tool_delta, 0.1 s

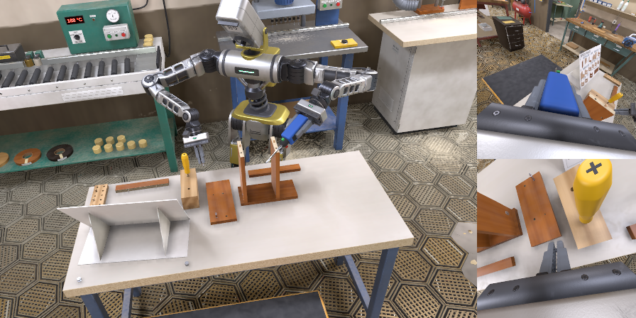R -241 1077 1380, 16 84 -51, -98 18 -3, 5. L 142 788 1150, -69 41 -60, -66 -1 75, 42. Base. Camera 1194, -4 62 79, 100 7 0

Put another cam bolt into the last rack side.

R516475545500503484495 L501500499500500500490 B500500500
